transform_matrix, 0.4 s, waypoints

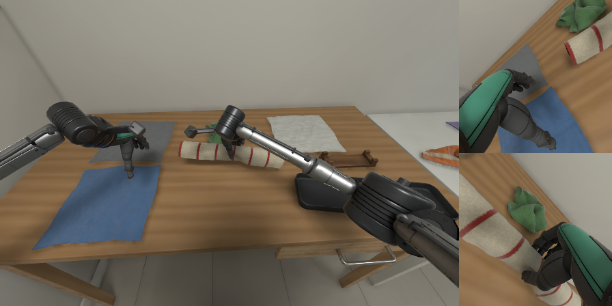R 585 -6 956, 7 -13 -99, 100 5 7, 35, tips 17 18 125, 20 69 126, 4 68 126, -13 63 122, -28 62 109. L 495 271 997, -1 1 -100, -100 0 1, 96, tips 16 13 123, 21 -106 124, 4 -107 125, -13 -107 122, -28 -104 102. Base. Head 0 40. Camera 108 0 1385, 73 0 -68, 0 -100 0
right matrix: -0.036 0.997 0.074 0.585 0.990 0.045 -0.131 -0.006 -0.134 0.069 -0.989 0.956; gripper: 0.035; thumb: 0.017 0.018 0.125; index: 0.020 0.069 0.126; middle: 0.004 0.068 0.126; ring: -0.013 0.063 0.122; little: -0.028 0.062 0.109
left matrix: -0.003 -1.000 -0.008 0.495 -1.000 0.003 0.006 0.271 -0.006 0.008 -1.000 0.997; gripper: 0.096; thumb: 0.016 0.013 0.123; index: 0.021 -0.106 0.124; middle: 0.004 -0.107 0.125; ring: -0.013 -0.107 0.122; little: -0.028 -0.104 0.102
base: 0.000 0.000 0.000
head: 0.000 0.701

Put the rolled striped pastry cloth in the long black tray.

right matrix: -0.033 0.996 0.083 0.569 0.969 0.052 -0.243 -0.026 -0.246 0.072 -0.966 0.967; gripper: 0.020; thumb: 0.019 0.060 0.110; index: 0.020 0.045 0.119; middle: 0.005 0.054 0.121; ring: -0.012 0.056 0.120; little: -0.028 0.059 0.109
left matrix: -0.003 -1.000 -0.007 0.495 -1.000 0.003 0.007 0.271 -0.007 0.007 -1.000 0.997; thumb: 0.015 0.013 0.123; little: -0.029 -0.105 0.102
